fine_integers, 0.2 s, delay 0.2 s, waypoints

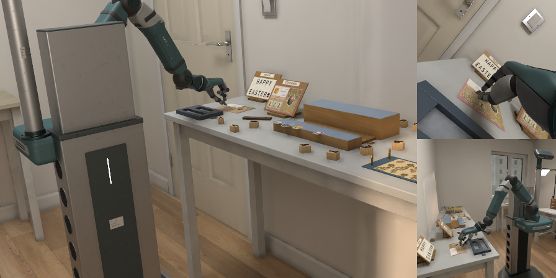R 134 -633 839, 4 -48 -87, 9 -87 49, 0, tips 15 37 124, 16 57 125, 7 44 74. Base. Camera -1578 525 1283, 81 -51 -28, -55 -83 -8
13412,-63314,83891,26318,1273,260,0,1517,3692,12436,1596,5670,12537,652,4395,7442,0,0,0

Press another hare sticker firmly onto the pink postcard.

13510,-64110,83493,26334,1278,277,0,1501,3692,12426,1565,5745,12519,663,4394,7380,68,0,7
